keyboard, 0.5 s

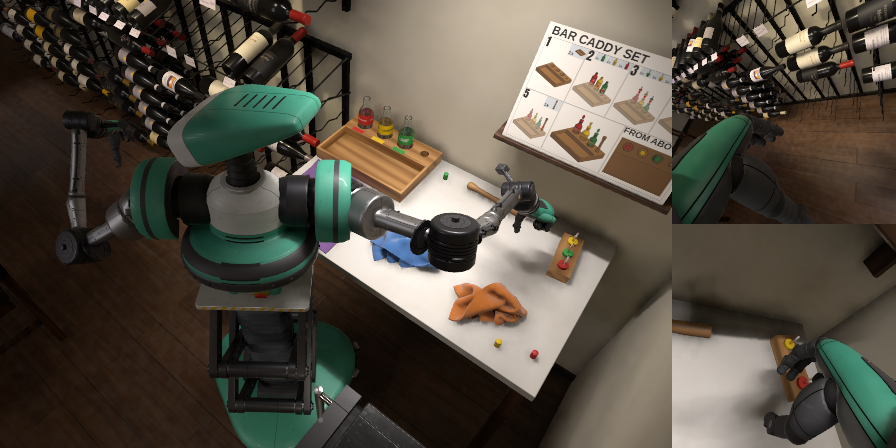R 530 1031 850, -1 100 3, 96 0 27, 48, tips 15 15 124, 23 79 125, 6 79 125, -10 40 66, -22 39 60. L -659 966 1109, 0 100 0, -3 0 -100, 96, tips 15 12 123, 21 -106 124, 4 -106 125, -13 -107 122, -28 -104 102. Base. Camera 1169, -1 77 64, 100 1 0

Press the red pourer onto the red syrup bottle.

R> d66 f18 s42 e1
